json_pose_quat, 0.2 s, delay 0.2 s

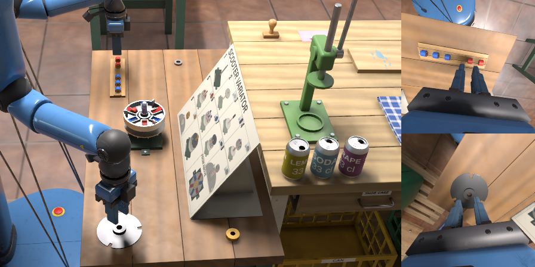R 327 -426 72, 0 0 -100, 65 76 0, 28. L 332 270 86, 0 -1 -100, 2 100 -1, 19. Base. Camera 357 -1367 1169, 12 74 -66, 99 -12 6
{"right": {"position": [0.327, -0.426, 0.072], "rotation": [0.003, 0.345, 0.939, -0.001], "gripper": 0.028}, "left": {"position": [0.332, 0.270, 0.086], "rotation": [0.001, 0.010, 1.000, -0.003], "gripper": 0.019}, "base": [0.000, 0.000, 0.000]}

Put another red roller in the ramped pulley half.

{"right": {"position": [0.327, -0.427, 0.072]}, "left": {"position": [0.332, 0.275, 0.085], "rotation": [0.001, 0.009, 1.000, 0.001]}}
